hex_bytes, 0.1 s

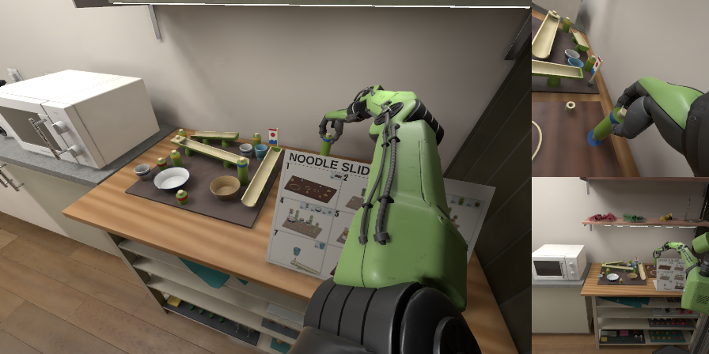R 234 411 737, -8 99 13, -51 -15 85, 28, tips 15 25 124, 24 69 125, 6 69 125, -10 42 56. Base. Head -49 39. Camera 552, 0 63 77, 100 0 0

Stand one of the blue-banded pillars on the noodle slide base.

800800800800800800DB8800800800800800800800800800800800800800800800800800
